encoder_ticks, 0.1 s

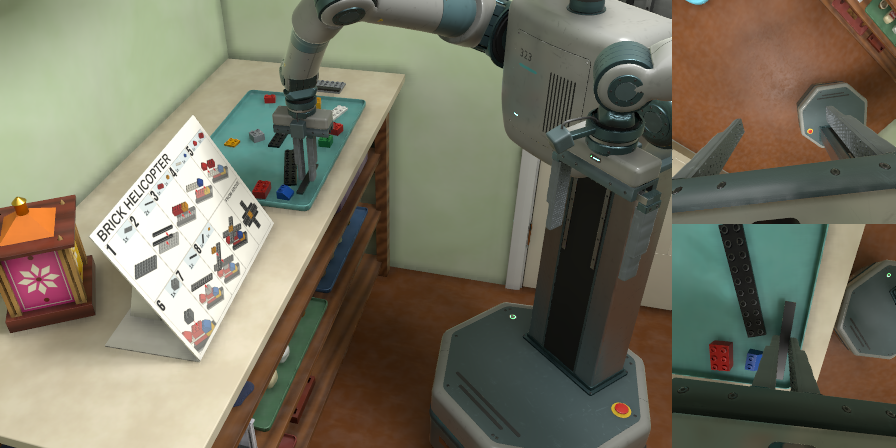R joints 117 -12 136 126 89 43 33, 444 -407 842, 0 0 -100, -69 72 0, 15. L joints -6 127 20 132 125 -74 46, 381 358 1105, 0 0 -100, 0 -100 0, 128. Torso joints 662. Base. Camera 1078 884 1757, -38 -71 -60, -86 51 -5
3377,1915,3599,3481,3059,2536,2428,15,1978,3490,2280,3553,3475,1203,2572,128,662,0,0,2048

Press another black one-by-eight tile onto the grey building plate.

3403,1964,3550,3497,3019,2547,2307,0,1977,3492,2281,3553,3476,1204,2573,128,662,0,0,2048
